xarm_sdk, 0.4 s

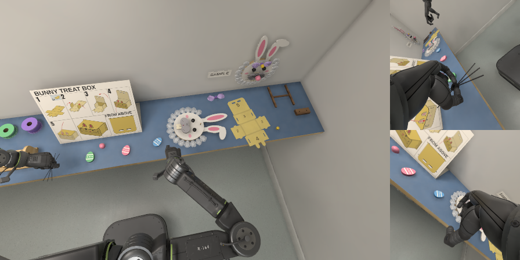R 389 -348 152, 0 0 -100, 100 0 0, 31, tips 13 9 91, 13 69 91, 5 37 62, -9 34 56, -18 32 50. L 471 173 101, -1 0 -100, 2 100 0, 6, tips 14 -26 90, 16 -50 92, 5 -37 53, -9 -36 47, -18 -35 43. Base. Camera 145 -347 1019, 38 -15 -91, -22 -97 7
right.set_servo_cartesian([389.3, -348.0, 151.8, 179.8, 0.2, 90.0])
right.set_gripper_position(331)
right.move_thumb(12.6, 8.9, 91.2)
right.move_index(12.7, 69.3, 91.4)
right.move_middle(5.5, 36.5, 62.1)
right.move_ring(-8.5, 33.5, 55.5)
right.move_little(-18.1, 32.4, 49.8)
left.set_servo_cartesian([471.4, 173.3, 101.4, -179.8, -0.4, 178.6])
left.set_gripper_position(58)
left.move_thumb(14.2, -25.5, 90.1)
left.move_index(16.4, -49.9, 91.9)
left.move_middle(5.3, -37.4, 53.2)
left.move_ring(-8.9, -36.4, 46.9)
left.move_little(-18.4, -35.3, 43.0)
base.move(0.0, 0.0, 0.0)

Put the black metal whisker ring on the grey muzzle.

right.set_servo_cartesian([389.2, -346.0, 152.5, 179.8, 0.2, 90.0])
right.move_thumb(12.9, 9.3, 91.3)
right.move_index(12.6, 69.4, 91.4)
right.move_middle(5.5, 36.6, 62.2)
right.move_ring(-8.6, 33.6, 55.7)
right.move_little(-17.8, 32.4, 49.8)
left.set_servo_cartesian([471.3, 175.3, 101.0, -179.9, -0.4, 178.7])
left.set_gripper_position(0)
left.move_thumb(15.0, -31.2, 88.2)
left.move_index(16.6, -43.5, 88.3)
left.move_middle(5.2, -37.4, 53.6)
left.move_ring(-8.6, -36.2, 47.1)
left.move_little(-17.8, -34.5, 43.7)
base.move(2.1, -13.1, 0.0)
